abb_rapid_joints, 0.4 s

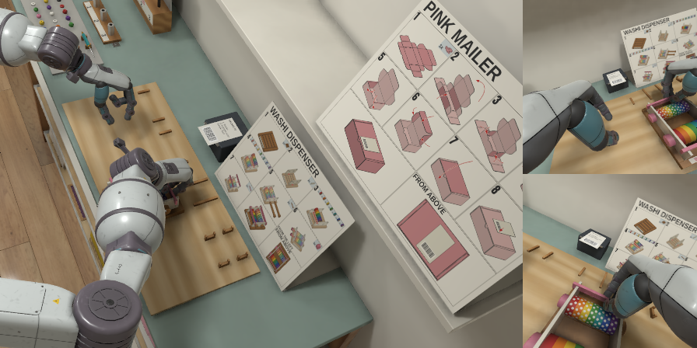R joints 102 31 -100 97 38 -57 88, 788 15 77, 3 18 -98, 100 1 3, 1, tips 21 47 153, 30 68 155, 6 68 154. L joints 64 57 -46 112 51 -61 53, 724 243 153, 1 -30 -95, -100 -2 0, 14, tips 21 -34 153, 23 -82 155, 9 -55 92. Torso joints 477. Base. Camera 403 -839 1388, 39 48 -79, 88 -45 16
T_ROB_R: MoveAbsJ [101.7,31.2,-100.4,97.3,38.5,-56.6,87.8], vmax, fine, tool0;
T_ROB_R: g_MoveTo 0.7;
T_ROB_R: Set_thumb [21.1,47.0,153.0];
T_ROB_R: Set_index [29.5,67.8,154.7];
T_ROB_R: Set_middle [6.4,68.4,153.7];
T_ROB_L: MoveAbsJ [64.0,57.4,-45.8,111.8,51.2,-61.3,53.1], vmax, fine, tool0;
T_ROB_L: g_MoveTo 14.3;
T_ROB_L: Set_thumb [21.4,-33.8,153.5];
T_ROB_L: Set_index [23.1,-82.4,155.4];
T_ROB_L: Set_middle [8.8,-54.6,92.5];
Set_torso [476.6];
Set_base [0.0,0.0,0.0];

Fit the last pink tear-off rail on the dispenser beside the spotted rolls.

T_ROB_R: MoveAbsJ [101.7,31.2,-100.4,97.2,38.6,-56.6,87.7], vmax, fine, tool0;
T_ROB_R: g_MoveTo 2.9;
T_ROB_R: Set_thumb [21.2,45.7,153.0];
T_ROB_R: Set_index [29.6,68.9,154.8];
T_ROB_R: Set_middle [6.3,69.5,153.8];
T_ROB_L: g_MoveTo 14.7;
T_ROB_L: Set_thumb [21.3,-33.9,153.5];
T_ROB_L: Set_index [23.0,-82.3,155.4];
T_ROB_L: Set_middle [8.8,-54.6,92.6];
Set_base [0.1,0.1,0.0];
